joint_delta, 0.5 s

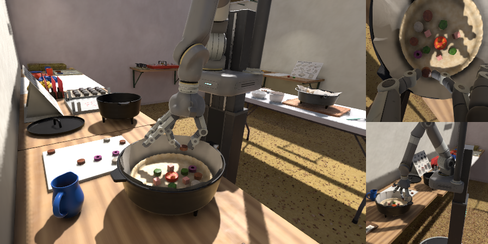R joints -48 27 -19 138 19 20 42, 368 171 132, 2 -2 -100, 78 -62 3, 23, tips 0 -25 176, 30 122 160, 0 21 178, -30 120 161. Torso joints 837. Base. Camera 810 601 439, -66 -66 -35, -72 70 5

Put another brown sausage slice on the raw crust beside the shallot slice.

R593597599483579391474498t500501500i500500500m500499499r500500500
